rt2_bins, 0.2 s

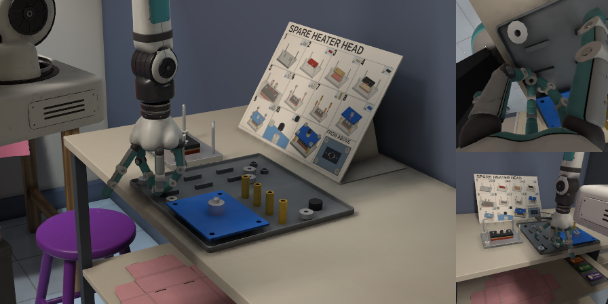R 359 21 32, 0 0 -100, 10 -100 0, 16, tips 0 -16 146, 104 -33 137, 9 13 146, -11 13 146, -104 -34 137. Base. Camera -484 -1125 645, 63 69 -36, 74 -67 1

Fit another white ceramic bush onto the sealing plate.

0 149 129 141 128 128 125 252 128 128 128 125 129 130 128 128 128 128 128 128 129 128 128 128 128 128
